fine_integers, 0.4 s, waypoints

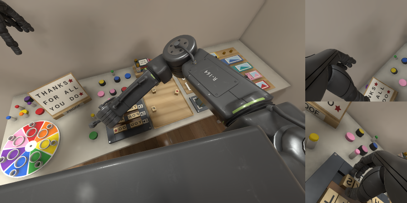R 387 117 44, 0 0 -100, 99 12 0, 28, tips 12 19 105, 20 59 105, 6 60 105, -8 35 47, -18 35 43. L 482 260 393, 0 0 -100, -100 0 0, 81, tips 13 10 103, 18 -89 104, 3 -90 105, -11 -90 102, -24 -88 86. Base. Head -13 61. Camera 117 -12 587, 47 -11 -88, -22 -98 0
38665,11720,4411,20848,23450,-42,2761,1246,1928,10453,1987,5933,10542,557,5965,10540,-792,3479,4695,-1837,3480,4256,48183,26033,39291,22199,-22197,-14,8060,1264,1035,10330,1774,-8906,10425,334,-8955,10524,-1055,-9011,10210,-2368,-8788,8574,0,0,0,-2183,10698

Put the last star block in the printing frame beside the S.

39164,9246,8449,18746,25443,-584,3115,1256,1780,10452,1985,6076,10540,556,6104,10538,-792,3377,5158,-1793,3378,4737,48166,26069,39306,22210,-22207,-7,8060,1264,1035,10330,1774,-8906,10425,334,-8955,10524,-1055,-9011,10210,-2368,-8788,8574,3,5,0,-2177,10694
